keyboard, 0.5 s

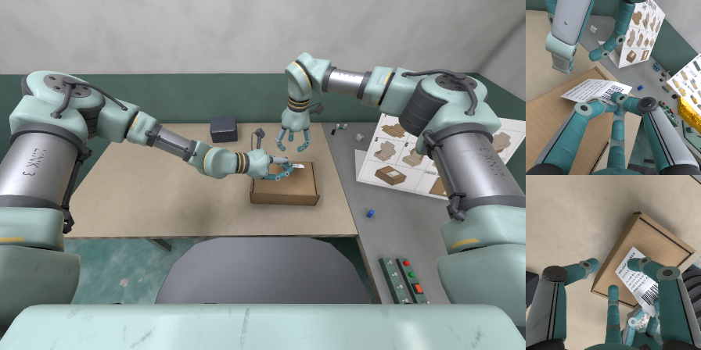R 101 442 477, 0 100 1, -5 1 -100, 48, tips 0 -32 147, 27 16 147, -27 16 146. L 81 445 382, 88 39 28, 46 -83 -31, 1, tips 0 4 145, -7 -5 140, -12 4 146. Base. Head 0 52. Camera 602, 0 79 61, 100 0 0

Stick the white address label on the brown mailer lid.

R> f26 s7 L> f21 s13 z22 index 0 1 -1 middle 0 0 -1
